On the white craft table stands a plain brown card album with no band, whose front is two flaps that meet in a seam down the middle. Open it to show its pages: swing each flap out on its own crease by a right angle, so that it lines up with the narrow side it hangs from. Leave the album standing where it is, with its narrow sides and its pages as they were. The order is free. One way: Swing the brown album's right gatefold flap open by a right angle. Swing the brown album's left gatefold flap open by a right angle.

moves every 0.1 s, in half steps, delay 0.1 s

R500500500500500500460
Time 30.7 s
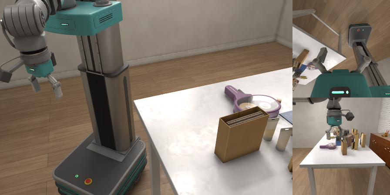C533 R428584390500600500411500547070e423535414

R507500501498500501460
R518500504496500502460
R537500510491500505460
R560498515484500508460
R581496520479500511461
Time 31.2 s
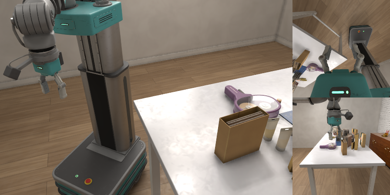C533 R434584392497600495412500547047e427535416

R594494523475500513500
R600490522474500514500
R601486523474500514500
R601484523474500514500
R601482523474498514500
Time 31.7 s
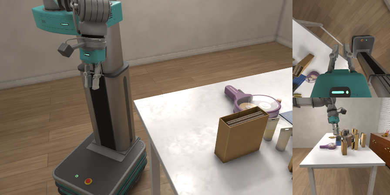C533 R459581398485595472412500547013e452535431

R601480523474498514500
R601478523474500514500
R598478523475500513500
R598476523477500512500
R599476524481500510500
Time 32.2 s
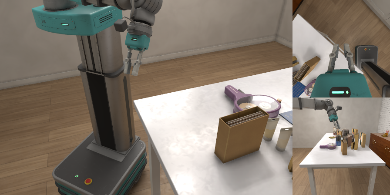C533 R486576405474583450411499546013e480535446

R601478523482498509500
R601482523484498508500
R601486523488500507500
R602492525492500502500
R602496525
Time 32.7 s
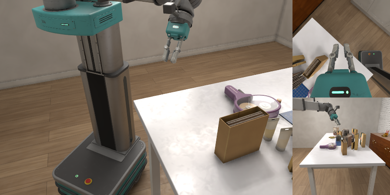C533 R513571412468572439411500546013e507536456

R602498525500500500500
R601500523
R602500525
R602500525
R602500525
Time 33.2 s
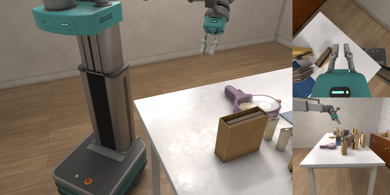C533 R541570420468572438411500546013e533535461

R602500525
R594500523
R580500519
R559500514
R537500510
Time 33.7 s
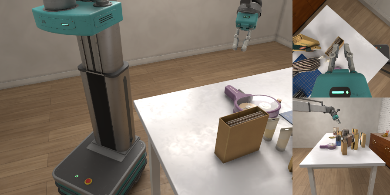C533 R565571426468572438411500546013e557535466

R516498505
R505498502
hold
hold
R499502498
R499506498
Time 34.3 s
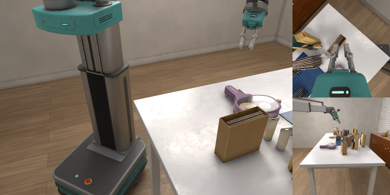C533 R569570427468572438411500546013e562535467

R500516500e500516500
R500526500e500526500
R500538500e499536498
R500548500e499544498
R500556500e498544496
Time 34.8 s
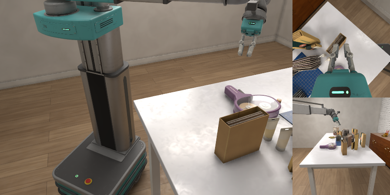C533 R569577427468572438411500546013e562541467

R500556500e497544495
R500554500e498544496
R500554500e499544498
R500554500e499544498
R500552500e499544498
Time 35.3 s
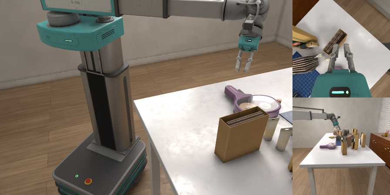C533 R569590427469573440411500546013e562553466

R498550501e500544500
R498554501e499544498
R500554500e499544498
R499550498e499544498
R500552500e500544500
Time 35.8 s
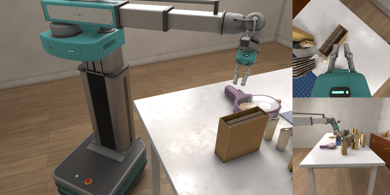C533 R569603427469573440411500546013e562566466

R500552500e500544500
R500554500e499544498
R500552500e499544498
R500552500e500544500
R500548500e500544500
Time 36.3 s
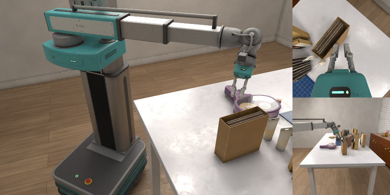C533 R569615427469573439411500546013e562578466

R500540500e502544504
R500530500e502532504
R500514500e500516500
hold
hold
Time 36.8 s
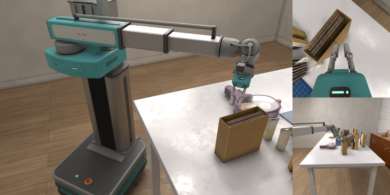C533 R569623427468572438411500546013e562588467

hold
hold
R499498498500506500500
R500498496498514501500
R500496491496522502500
R498494488497530504500
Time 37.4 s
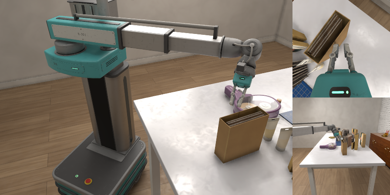C533 R569623426464571440415500552013e564588466

R497494486497536504500
R498494488496536502500
R498496488498536501500
R498498488500536500500
R498500483502534499500
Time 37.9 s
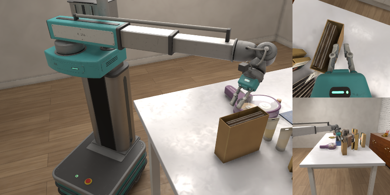C533 R568621423445569453435500576013e572588457

R494502480502532499500
R494508485503526494500
R498516492507520487500
R498518496508516485500
R496518497508516485500
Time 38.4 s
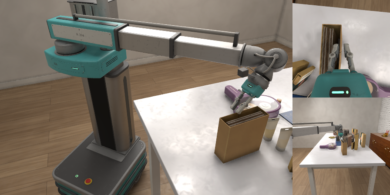C533 R568624419440574471456500590013e576588446

R497514499505512488500
R500510500502506492500
hold
hold
hold
R500500500500498500487
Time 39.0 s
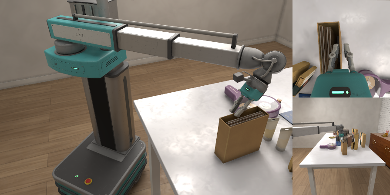C533 R567626419444580477463500593013e573588442

hold
hold
hold
hold
hold
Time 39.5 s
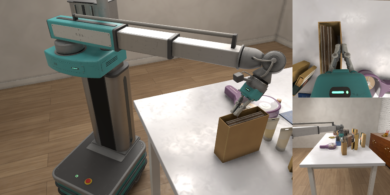C533 R567627419444580477462500592002e573588442

hold
hold
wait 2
R499500503500496500500
R497500506500490500500
R494500510500482500500
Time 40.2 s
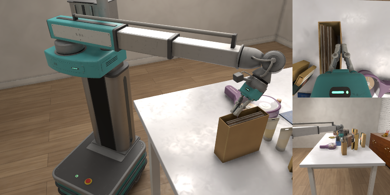C533 R567627419444580476461500592002e573588442

R491500514500472500500
R491500516500466500500
R489500517500462500500
R486500516500462500500
R485500515500462500500
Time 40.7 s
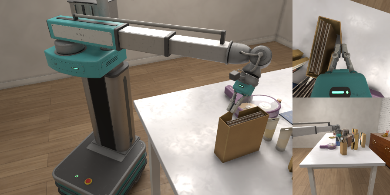C533 R565626423454580461435500576002e566588452

R485500515500462500500
R484500513500462500500
R483500511500460500500
R483500511500460500500
R482500509500462500500
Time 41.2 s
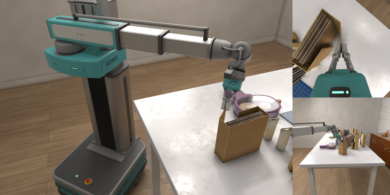C533 R560626426471580447412500548002e554588462

R481500508500462500500
R480500506500462500500
R480500506500462500500
R480500504500462500500
R479500502500462500500
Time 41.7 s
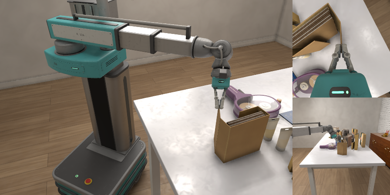C533 R555627428491580440401500514002e539588468

R479500500500460500500
R478500498500462500500
R480500497500462500500
R480500497500462500500
R484500495500468500500
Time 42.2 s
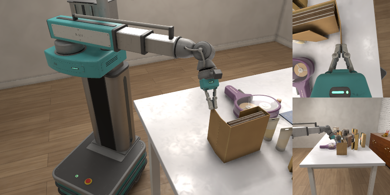C533 R550627428513580441403500478002e523588469

R486500494500474500500
R491500496500482500500
R494500497500488500510
R497500499500494500507
hold
